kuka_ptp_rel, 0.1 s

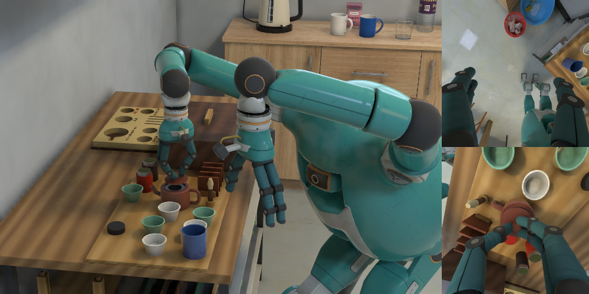R joints 124 85 -72 122 108 -93 74, 437 -222 105, 0 0 -100, 99 -13 0, 4, tips 0 -12 145, 12 9 146, -12 10 147. L joints 159 73 -103 77 -60 105 -55, 547 275 273, 0 0 -100, 0 -100 0, 126, tips 0 75 145, 12 -74 147, -12 -74 147. Torso joints 311. Base. Camera 1206 1230 876, -48 -78 -39, -85 53 0

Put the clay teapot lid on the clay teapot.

R: PTP_REL {A1 -0.18, A2 0.03, A3 -0.07, A4 -0.09, A5 -0.18, A6 0.12, A7 -0.18}
R: GRIP(0.0)
